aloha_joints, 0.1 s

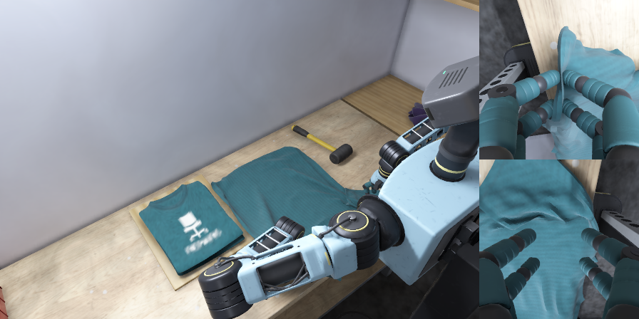R joints 76 63 -116 137 -125 71 77, 274 -196 1016, 0 -1 -100, -100 -9 0, 46, tips 19 -31 131, 19 31 131, -19 31 131, -19 -31 131. L joints 73 77 -119 139 -130 65 61, 253 248 1001, 0 0 -100, 98 -21 0, 0, tips 18 10 129, 19 -6 128, -19 -7 128, -19 8 129. Torso joints 915. Base. Camera -153 632 2049, 61 -37 -71, -56 -83 -5
[1.276, 1.343, -2.083, 2.432, -2.277, 1.139, 1.057, 0.00, 0.018, 0.010, 0.129, 0.019, -0.006, 0.128, -0.019, -0.007, 0.128, -0.019, 0.008, 0.129, 1.321, 1.099, -2.024, 2.395, -2.179, 1.233, 1.341, 0.41, 0.019, -0.031, 0.131, 0.019, 0.031, 0.131, -0.019, 0.031, 0.131, -0.019, -0.031, 0.131, 0.915, 0.000, 0.000, 0.000]

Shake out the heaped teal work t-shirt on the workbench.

[1.276, 1.343, -2.083, 2.432, -2.277, 1.139, 1.057, 0.00, 0.019, -0.008, 0.119, 0.019, 0.020, 0.111, -0.019, 0.019, 0.111, -0.019, -0.019, 0.111, 1.330, 1.164, -2.066, 2.379, -2.200, 1.185, 1.103, 0.42, 0.019, -0.032, 0.131, 0.019, 0.032, 0.131, -0.019, 0.032, 0.131, -0.019, -0.031, 0.131, 0.915, 0.000, 0.000, 0.000]
